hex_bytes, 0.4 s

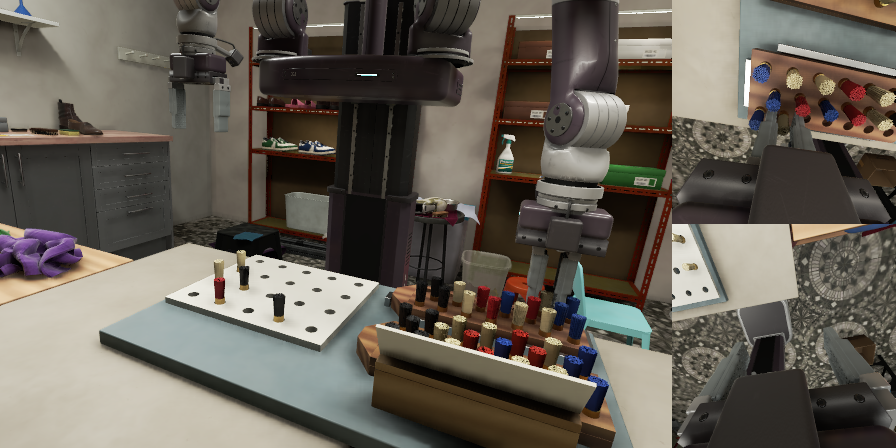R -261 22 779, 0 100 0, -91 0 42, 94. L 284 207 468, 0 100 -1, -91 0 41, 19. Base. Camera 270, 2 25 97, 100 -6 0

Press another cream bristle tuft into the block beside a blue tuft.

8008008008008008000008007FD6EC800800800CB5800800800
